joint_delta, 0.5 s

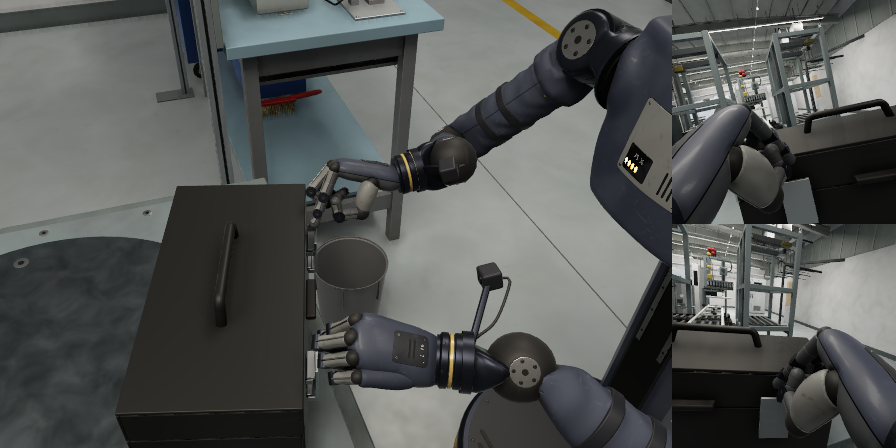R joints 27 30 -40 129 -22 -78 88, 569 -140 173, 74 25 -63, 65 -52 55, 0, tips 21 44 80, 17 48 125, 6 44 74, -10 40 66, -22 38 60. L joints 38 39 -43 111 8 -31 69, 631 82 182, 57 -57 -59, -72 0 -70, 0, tips 22 -44 80, 17 -48 124, 6 -44 74, -10 -40 66, -22 -38 60. Torso joints 688. Camera 758 515 754, -24 -72 -65, -95 32 0

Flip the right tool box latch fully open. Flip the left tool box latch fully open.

R477503497483488521511500t500500500i500500500m500500500r500500501l500500500 L493483490462490522489500t500500500i500500500m500500500r500500500l500500500
